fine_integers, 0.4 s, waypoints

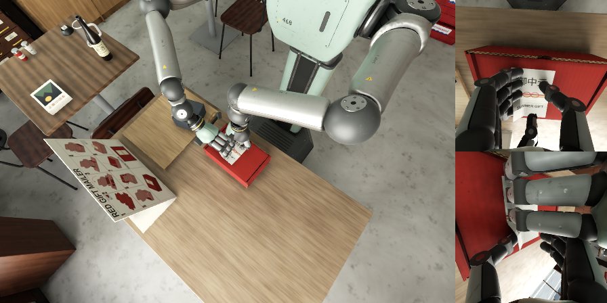R 527 -15 109, -8 70 -70, -9 70 71, 35, tips 0 -30 143, 23 23 147, 0 23 147, -23 23 147. L 462 0 91, 4 -1 -100, 2 100 -1, 27, tips 0 23 145, 23 -22 147, 0 -22 147, -23 -22 147. Base. Camera 729 229 894, -24 -28 -93, -64 77 -6
52704,-1536,10928,1789,-28582,-11898,3514,0,-2970,14321,2303,2275,14687,0,2314,14653,-2303,2270,14674,46218,-8,9130,303,31049,-219,2693,0,2269,14503,2303,-2177,14661,0,-2194,14676,-2303,-2196,14706,0,0,0

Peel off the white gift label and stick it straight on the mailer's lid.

52831,-2874,10989,1771,-28596,-11850,3810,0,-3157,14421,2303,2345,14700,0,2345,14652,-2303,2331,14688,46191,39,8475,317,31126,-223,3110,0,2606,14667,2303,-2210,14669,0,-2218,14685,-2303,-2397,14748,-2,2,-2
